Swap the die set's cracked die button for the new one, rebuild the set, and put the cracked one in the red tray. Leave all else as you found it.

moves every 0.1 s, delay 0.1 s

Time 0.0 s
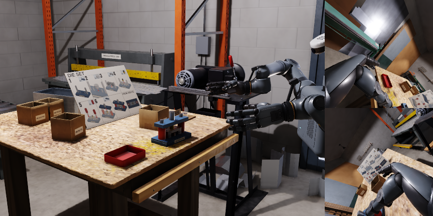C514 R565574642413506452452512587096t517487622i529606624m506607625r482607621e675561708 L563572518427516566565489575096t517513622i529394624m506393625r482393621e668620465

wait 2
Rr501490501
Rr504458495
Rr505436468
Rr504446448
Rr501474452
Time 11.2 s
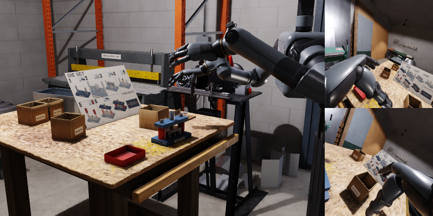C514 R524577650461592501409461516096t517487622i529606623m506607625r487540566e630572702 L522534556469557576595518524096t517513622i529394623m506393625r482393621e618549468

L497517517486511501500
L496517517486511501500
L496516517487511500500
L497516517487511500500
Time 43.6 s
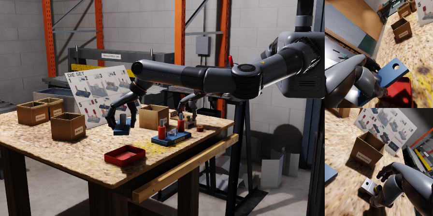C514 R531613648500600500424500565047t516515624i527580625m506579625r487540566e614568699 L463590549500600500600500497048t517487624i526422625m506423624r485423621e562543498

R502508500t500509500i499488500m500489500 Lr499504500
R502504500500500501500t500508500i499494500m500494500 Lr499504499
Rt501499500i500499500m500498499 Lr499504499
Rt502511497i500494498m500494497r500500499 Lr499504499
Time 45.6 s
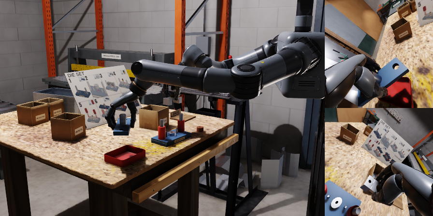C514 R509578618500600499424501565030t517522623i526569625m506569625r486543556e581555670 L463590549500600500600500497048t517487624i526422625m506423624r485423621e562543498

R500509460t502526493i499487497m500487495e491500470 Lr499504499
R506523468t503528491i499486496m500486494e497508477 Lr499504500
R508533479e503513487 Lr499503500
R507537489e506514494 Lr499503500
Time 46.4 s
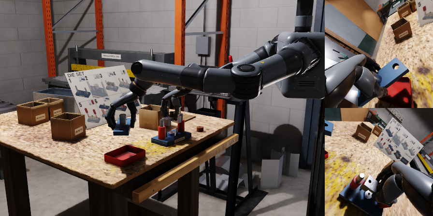C514 R509600599500600498424501566030t516522623i525569625m506569625r486543556e581562659 L463590549500600500600500497048t517487624i526422625m506423624r485423621e562543498

R503508500t503523494m500488495 Lr499504500
Rt503522494i499489497 Lr499503500
R503497501m500488496 Lr499503500
Rt502521494 Lr499504499
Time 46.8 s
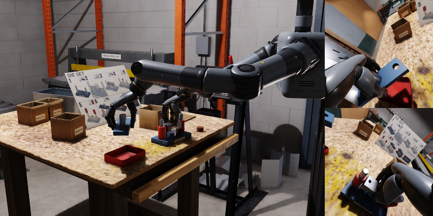C514 R510604599500600498424501565030t516522623i526569625m506569625r486543556e582563659 L463590549500600500600500497048t517487624i526422625m506423624r485423621e562543498

Lr499504499
Lr499504499
R502497500t502525493i499488497m500487495 Lr499504499
R502500501t503526493i499487497 Lr499504500
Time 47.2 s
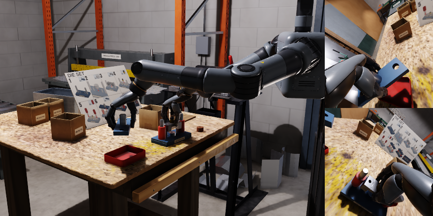C514 R510604599500600498424501565030t516522623i525569625m506569625r486543556e582563659 L463590549500600500600500497048t517487624i526422625m506423624r485423621e562543498

R502503502501500499500 Lr499503500
R502504502 Lr499503500
R502503501 Lr499504499
R503501500t502525493i499488496 Lr499504499
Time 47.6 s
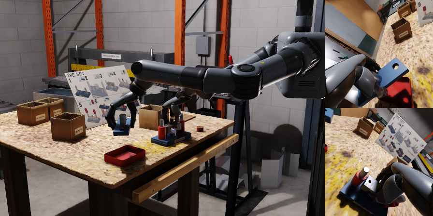C514 R509606600501600499424501566030t516522623i525569625m506569625r486543556e582564658 L463590549500600500600500497048t517487624i526422625m506423624r485423621e562543498

R503499500 Lr499504499
Rt502524493 Lr499504499
Lr499504500
Rt503526493i499487497 Lr499503500
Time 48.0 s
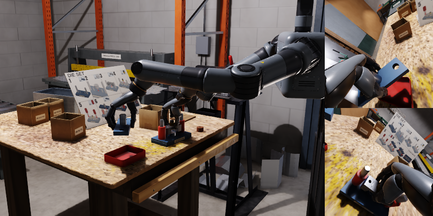C514 R509607600501600499425501566030t516522623i526569625m506569625r486543556e583564658 L463590549500600500600500497048t517487624i526422625m506423624r485423621e562543498

Lr499503500
R502497500 Lr499504499
R502501500 Lr499504499
R503505500 Lr499504499
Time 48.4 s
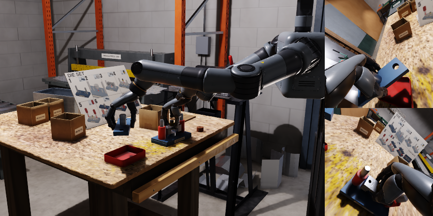C514 R509607600501600499425501566030t516522623i525569625m506569625r486543556e583564658 L463590549500600500600500497048t517487624i526422625m506423624r485423621e562543498

R503506501t502524493i499488496 Lr499504499
R502505500 Lr499504500
R502502500 Lr499503500
R503500501 Lr499503500
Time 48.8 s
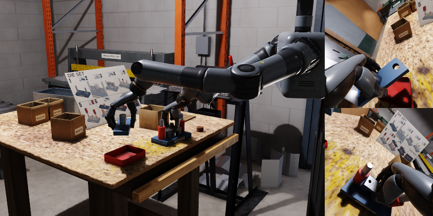C514 R509611599501600499425501566030t516522623i525569624m506568625r486543556e583565657 L463590549500600500600500497048t517487624i526422625m506423624r485423621e562543498

Rt503526492i499488497 Lr499504499
Li499520496r499504499
Rt503527492i499487497m500486495 Li499520496r499504499
R502499501 Li499520496r499504499
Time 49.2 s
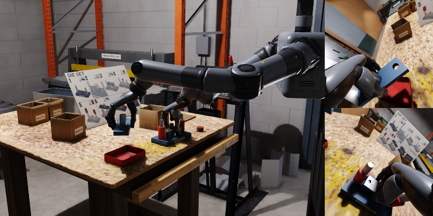C514 R509611599501600499424501565030t516522623i526569625m506569625r486543556e583565658 L463590548500600500600500497048t517487624i526422625m506423624r485423621e562543498

R502501501t502521495i499490498m500489497 Li499520496r499504500
R502500501t501507499i500497499m500496499 Li499520496r499503500
Rt500499500i500501500m500501500 Li499520496r499503500
Rt500499500i500501500m500501500 Li499520496r499504499
R502497501t500499500i500502500m500502500 Li499520496r499504499
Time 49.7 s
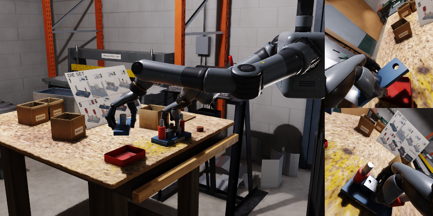C514 R509611600501600499424501565034t516520624i526570625m506570625r486543556e583565657 L463590548500600500600500497048t517487624i526422625m506423624r485423621e562543498

R502488500t500498500i500503500m500502500 Li499520496m500511497r499504499
R502478500t500495500i501506500m500507500r500499502e495491503 L503494502i499520496r499504500
R503472502500499501500t500490500i501510500m500511500r500499505 L508494507500502500500i499520496r499503500
R504470506500498502500t500489500i501513500m500514500r500499505 L514494514500505500500i499520496r499504500
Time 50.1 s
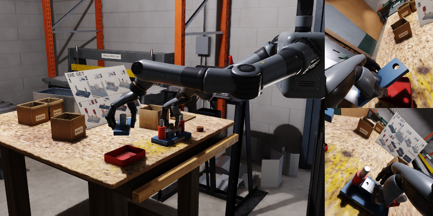C514 R510603600500600499424501565044t516515624i526576625m506576625r487542558e582563659 L464590550500600500600500496048t517487624i526422625m506423625r485423621e562543498

R507470516501496503500m500510499r500499505 L520494521500508500500i499520496r499504499
R510473527502492505500r500499505 L525494527500511500500i499520496r499504499
R513475536503489508500r500499505 L528494531500512500500i499520496r499504499
R514475542503488509500r500499504e520492552 L530493533500513500500i499520496r499504499
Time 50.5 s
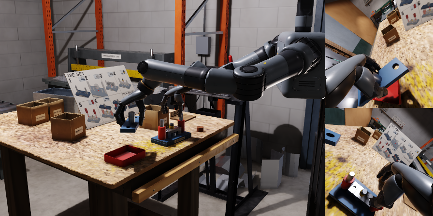C514 R512591610492600502418492556062t516507624i527586625m506586624r487541565e585561673 L473590560500600500598500481048t517487624i526422625m506423625r485423621e564543496

R515478545503487509500e526489555 L530494533500513500500i499520496r499504499
R515481545503487510500e534488554 L530494533501513500500i499520496r499504500
R515484544503487510500 L530494533501513500500i499520496r498503500
R515486544503486509500 L530494532500513500500i499520496r498503500
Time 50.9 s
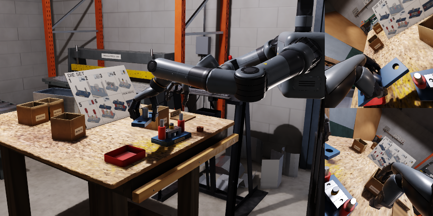C514 R517583630476597503411477538062t516507624i527586625m506586624r487540567e600556696 L486590575500600501592500461048t517487624i526422625m506423625r485423621e565544495

R515490544503487509500 L530496532500513500500i499520496r499504499
R514493541503488509500 L529495533500513500500i499520496r499504499
R512496533503490507500e542480526 L529494532500513500500i499520496r499504499
R509498523502493505500e531483517 L529494531500513500500i499520496r498504499
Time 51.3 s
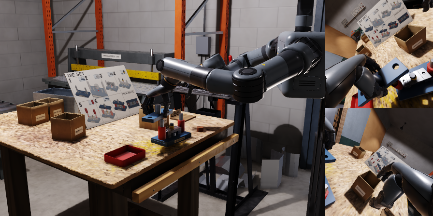C514 R522580648463593502409464520062t516507624i527586625m506586624r487540567e621548712 L499590589500600500583500444048t517487624i526422625m506423625r485423621e563546497

R505499511501496503500e517489509 L528496529501512500500i499520496r498503500
R502499503e506496503 L524496526501510500500i499520496r498503500
L519495520500508500500i499520496r498503500
L514495514500506500500i499520496r498504499
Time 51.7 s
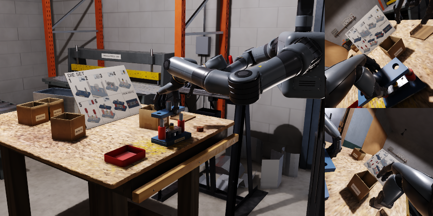C514 R523580651461592502409461516062t516507624i527586625m506586624r487540567e626545714 L509590600500600501573501432048t517487624i526422625m506423625r485423621e562548501

L508496508i499520496r498504499
L504495503500501500500i499520496r498504499
Li499520496r498503500
Li499520496r498503500
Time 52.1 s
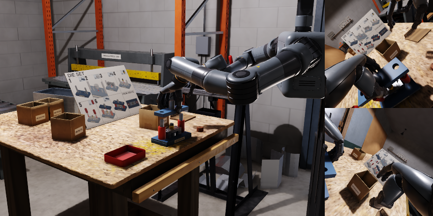C514 R523580651461592502409461516062t516507624i527586625m506586624r487540567e625545714 L511590602500600501571500429048t517487624i526422625m506423625r485423621e561548502

R501499500 Li499520496r498503500
Li499520496r498504499
Li499520496r498504499
Li499520496r498504499
L501496500i499520496r498503500
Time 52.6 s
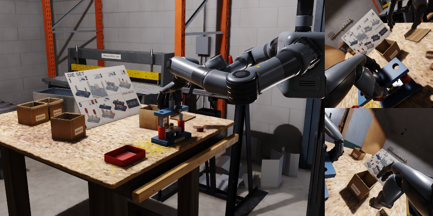C514 R523580651461592502409461516062t516507624i527586625m506586624r487540567e625545714 L511590602500600501571500429048t517487624i526422625m506423625r485423621e561548502

Li499520496r498503500
L501496499i499520496r498503500
Li499520496r498504499
Li499520496r498504499
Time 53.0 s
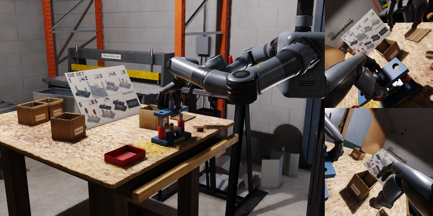C514 R523580651461592502409461516062t516507624i527586625m506586624r487540567e625545714 L511590602500600501571500429048t517487624i526422625m506423625r485423621e561548502

Li499520496r498504499
L502498500500500501500i499520496r498503500
L502503500500500502500i499520496r498503500
L503505499500500502500i499520496r498503500
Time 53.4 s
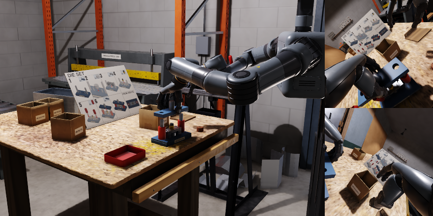C514 R523580651461592502409461516062t516507624i527586625m506586624r487540567e625545714 L511591602499600501571501429048t517487624i526422625m506423625r485423621e562548502

L502504499i499520496r498504500
L501503500i499520496r498504499
L502504500i499520496r498504499
L502506500i499520496r498504499
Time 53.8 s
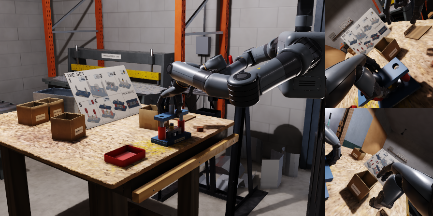C514 R523580651461592502409461516062t516507624i527586625m506586624r487540567e625545714 L511595602498600501571502429048t517487624i526422625m506423625r485423621e562550501

L502508500i499520496r498503500
L501509500i499520496r498503500
L501508500i499520496r498503500e502508502
L502505500i499520496r498504499e502507501
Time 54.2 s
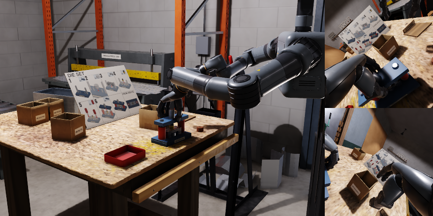C514 R523580651461592502409461516062t516507624i527586625m506586624r487540567e625545714 L511601602498600501571502429048t517487624i526422625m506423625r485423621e563553502

L502500500i499520496r498504499e501502500
Li499520496r498504499e500499500
L501497500i499520496r498503500
Li499520496r498503500
Li499520496r498503500
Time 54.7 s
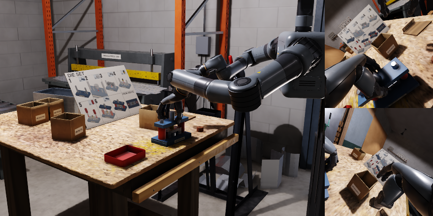C514 R523580651461592502409461516062t516507624i527586625m506586624r487540567e625545714 L511602602498600501571502429048t517487624i526422625m506423625r485423621e563554502

Li499520496r498504500
L501500500t501482498i500510499m500506499r499502500
Lt500499500i500501500m500501500r500500499
L501499499t500501500i500499500m500499500r500499500
L501499500t500501500i500498500m500498500r500498500
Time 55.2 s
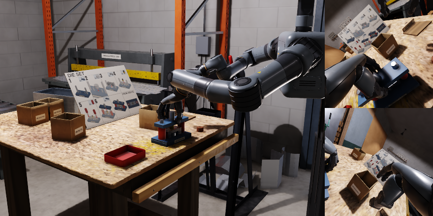C514 R523579651461592502409461516062t516507624i527586625m506586624r487540567e625545714 L511602602498600501571502429051t517489624i526421625m506422625r485422621e563554502

L501493500t500501500i500498500m500498500r500497500
L501484499t500502500i500498500m500497500r500497500
L502479500t500507500i501492500m500492500r499492500
L504478503r499493500
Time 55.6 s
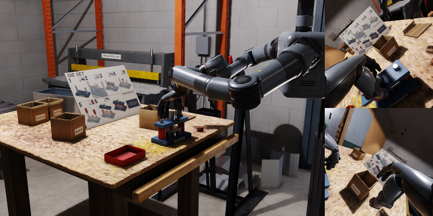C514 R523579651461592502409461516062t516507624i527586625m506586624r487540567e625545714 L511596602498600501571502429057t517491624i527418625m506418625r484418621e563551502

L511482508501500501500t500504500i500495500
L520489515502500502500t500500499
L529497521503500503500t500499500r500499500
L537501527504500503500t500499500
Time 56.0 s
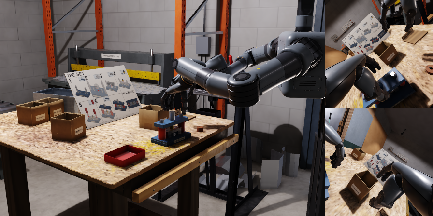C514 R523580651461592502409461516062t516507624i527586625m506586624r487540567e625545714 L520591608495600504571506430066t517495623i527413625m506413625r484413621e562551503

L539504529504500504500
L539507530503500503500
L539511529503501503500e499520520
L538515528503501503500
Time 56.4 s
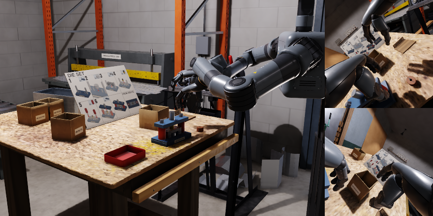C514 R523580651461592502409461517062t516507624i527586625m506586624r487540567e625545714 L537594621490599510570514430065t517494624i527413625m506413625r484413621e561557510

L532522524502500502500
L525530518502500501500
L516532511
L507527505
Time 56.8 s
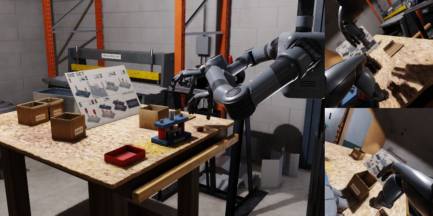C514 R523579651461592502409461517062t516507624i527586625m506586624r487540567e625545714 L548606630488599512570517430065t517494624i527413625m506413625r484412621e563566516

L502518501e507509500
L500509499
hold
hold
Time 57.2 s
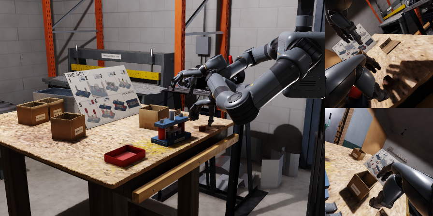C514 R523579651461592502409461516062t516507624i527586625m506586624r487540567e625545714 L548611630488599513569517430065t517494624i527413625m506413625r484412621e565568517

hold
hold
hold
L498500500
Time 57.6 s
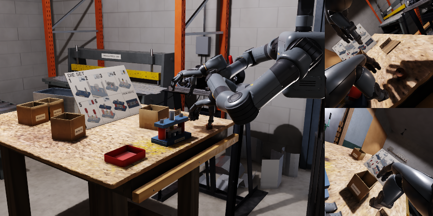C514 R523579651461592502409461516062t516507624i527586625m506586624r487540567e625545714 L548611630488599513569517430065t517494624i527413625m506413625r484412621e565568516

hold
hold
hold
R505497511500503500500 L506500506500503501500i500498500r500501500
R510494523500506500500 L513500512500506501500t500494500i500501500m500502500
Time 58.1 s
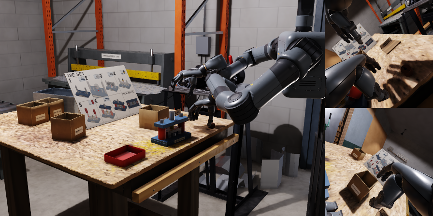C514 R524579651461592502409461517062t516507624i527586625m506586624r487540567e627544715 L548611630488598513569517430065t517494624i527413625m506413625r484413621e564568517

R514491532499508500500 L518500516500507500500t500498500i500500499m500501500
R515490536500509499500 L520500518500508500500t500496500i500501500m500501500r500501500
R513492532500508499500 L520500518500508500500t500501500i500501500
R509494524500506500500e516478504 L519500517500508500500
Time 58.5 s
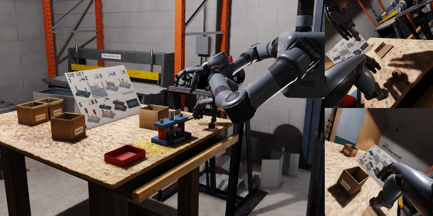C514 R529576665462592506412462528062t516507624i527586625m506586624r487540567e637536718 L556611638489598514560518422061t517491624i527413625m506414625r484413621e563569523

R505496513e509484502 L516500515500507500500
Re503496500 L513500512500505499500
L507500507500503500500e501502505
R500500500
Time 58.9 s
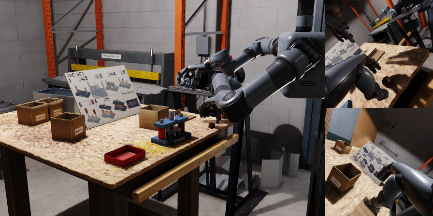C514 R531574670462592507413462531062t516507624i527586625m506586624r487540567e640532719 L562611644491599514553517417062t517492624i527414625m506414625r484414621e562569528

L501500500
hold
hold
hold
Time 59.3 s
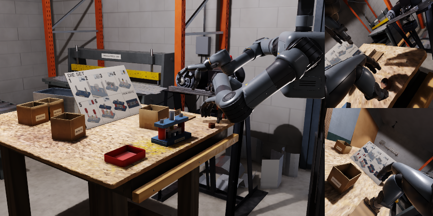C514 R531574670462592507413462531062t516507624i527586625m506586624r487540567e640532719 L563611644490598515553518417062t517492624i527414625m506414625r484414621e563570528

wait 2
R499501500
hold
R499501500
R499500500500501500500
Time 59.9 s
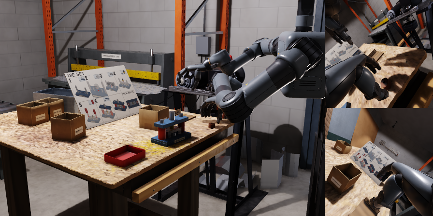C514 R531575670462592507413462531062t516507624i527586625m506586624r487540567e640533719 L563611644490598515553518417062t517492624i527414625m506414625r484414621e563570528

hold
Lt500498500i500501500m500502500r500502500
L499506500t500493500i499507500m500508500r501508500
L499513501t500489500i499511500m500512500r501512500
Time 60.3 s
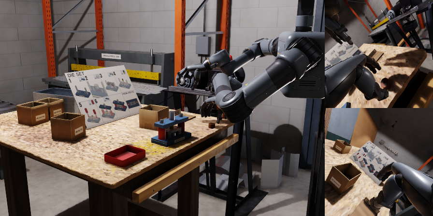C514 R531575670462592508413462532062t516507624i527586625m506586624r487540567e639533719 L563612644490598514553518417058t517490624i527415625m506416625r484416621e563570528

L499516502501501499500t500489500i499511500m500512500r501512500
L498515502t500490500i499512500m500513500r501512500
L499512501500500500500t500490500i499513500m500513500r501512500
L500507501t500490500i499509500m500506500r500505500
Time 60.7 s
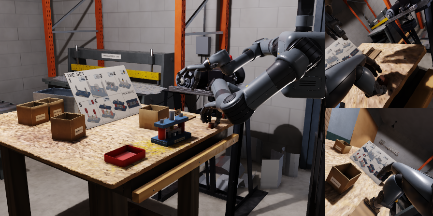C514 R531575670462592508413462532062t516507624i527586625m506586624r487540567e639533719 L562619645491598515552517417030t517478624i526430625m506432625r485431621e564571528

Lt500495500i499507500m500505500r500505500
L500501500t501493498i500504498m500502498r500505500
Lt502483494i499510496m500506497
L500500500t503473490i499515494m500509496
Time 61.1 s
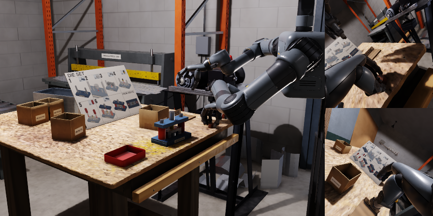C514 R531575670462592508413462532062t516507624i527586625m506586624r487540567e639533719 L562619645491598515552518417025t517475624i525434625m506434625r486438621e564572528

L500494500t503472490i499516495
L499485500t503472490m500510496
L492476499501499501500t504471490i498518494m500512496r500502500e495494499
L483470498501497502500e494492497
